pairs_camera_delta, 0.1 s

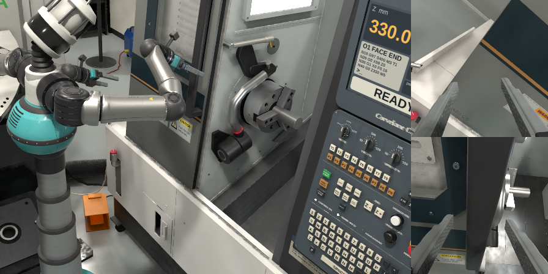R -45 -253 1739, 63 21 74, 63 43 -65, 80. L -436 -254 2115, 61 9 79, 77 -29 -57, 66. Camera 1965, 8 -86 -50

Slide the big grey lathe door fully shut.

R: position x=+10 y=+4 z=+11 rotation rx=+0.1 ry=-0.1 rz=-0.1 | L: position x=-4 y=+5 z=+9 rotation rx=-7.2 ry=-5.1 rz=-8.2
